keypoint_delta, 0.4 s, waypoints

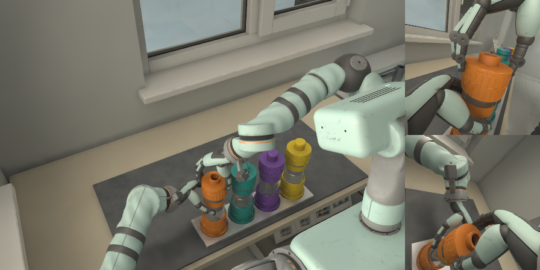R 11 684 619, 1 100 -1, -89 1 45, 59, tips 12 4 105, 18 75 105, 4 75 105. L 10 762 620, 82 56 -15, -18 0 -98, 52, tips 13 -7 105, 17 -72 105, 3 -72 105. Base. Camera 886, -2 65 76, 100 3 0

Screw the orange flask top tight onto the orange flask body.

R500500499444500477553499529t502526497i499482499m500490499 L500500500502500515497500485t502483498i500510500m500506500 B500500500
